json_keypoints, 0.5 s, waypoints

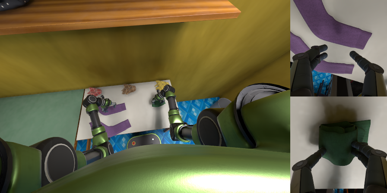R 460 -215 32, 0 0 -100, 2 -100 0, 63, tips 0 -40 145, 12 39 146, -12 39 146. L 451 240 112, 0 0 -100, 27 -96 0, 56, tips 0 37 145, 12 -36 146, -12 -36 146. Base. Head -11 63. Camera 95 -12 945, 45 -9 -89, -19 -98 0
{"right": {"points": [459.6, -214.6, 152.5, 458.8, -173.4, 32.4, 460.4, -256.2, 32.5], "thumb": [0.0, -40.5, 145.2], "index": [11.5, 39.5, 146.1], "middle": [-11.5, 39.4, 146.3]}, "left": {"points": [451.9, 240.1, 232.1, 461.6, 203.0, 112.2, 441.1, 276.2, 112.0], "thumb": [0.0, 37.3, 145.2], "index": [11.5, -35.8, 146.4], "middle": [-11.5, -36.0, 146.5]}, "base": [0.0, 0.0, 0.000], "head": [-0.192, 1.098]}

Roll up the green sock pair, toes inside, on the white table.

{"right": {"points": [459.7, -213.2, 146.6, 459.1, -171.2, 26.6, 460.7, -255.5, 26.7], "thumb": [0.0, -40.8, 145.2], "index": [11.5, 40.6, 147.1], "middle": [-11.5, 40.1, 146.3]}, "left": {"points": [451.9, 240.3, 232.1, 461.7, 202.9, 112.2, 441.1, 276.5, 112.0], "thumb": [0.0, 37.9, 145.3], "index": [11.5, -36.3, 146.4], "middle": [-11.5, -36.2, 146.6]}, "base": [0.1, 0.2, 0.000], "head": [-0.193, 1.098]}
